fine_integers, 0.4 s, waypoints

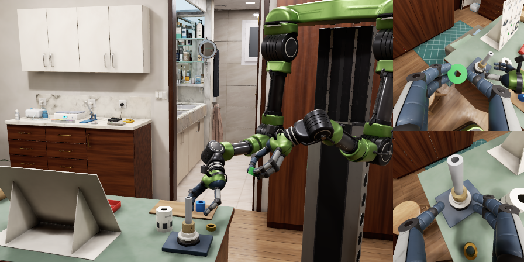R 619 -246 916, 73 -4 -68, -6 -100 0, 52, tips 0 -35 146, 12 34 147, -12 34 147. L 595 -50 1082, 70 -35 -62, -45 -89 0, 24, tips 0 21 145, 12 -20 146, -12 -20 146. Base. Camera 1543 442 1399, -78 -59 -18, -60 80 1
61889,-24596,91637,28554,-833,12520,5189,0,-3496,14557,1151,3377,14656,-1152,3429,14693,59458,-5001,108169,25859,-6125,12578,2370,0,2053,14454,1151,-2028,14602,-1152,-2025,14608,0,0,0

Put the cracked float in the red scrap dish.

66282,-24846,87711,28508,-781,12655,5213,0,-3523,14560,1151,3387,14649,-1152,3455,14693,59434,-5012,108175,25866,-6132,12561,902,0,-397,13421,1151,272,13698,-1151,402,13551,6,7,2
